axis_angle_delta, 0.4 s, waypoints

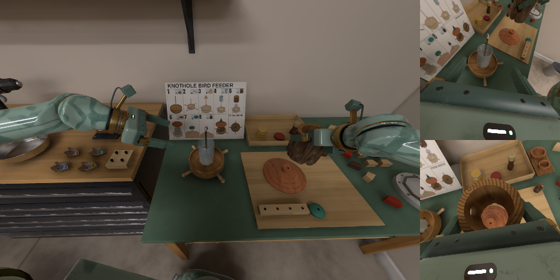R 567 -266 214, 71 11 -70, 16 -99 1, 106. L 450 206 261, 43 -71 -56, -86 -51 -2, 100. Base. Camera 149 15 553, 71 13 -70, 18 -98 0

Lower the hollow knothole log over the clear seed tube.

right position: -1.0 11.7 5.6; rotation: 0.01 0.00 1.00 27.0; gripper: 9.6
left position: 0.0 0.0 0.0
base: 0.0 0.0 0.0
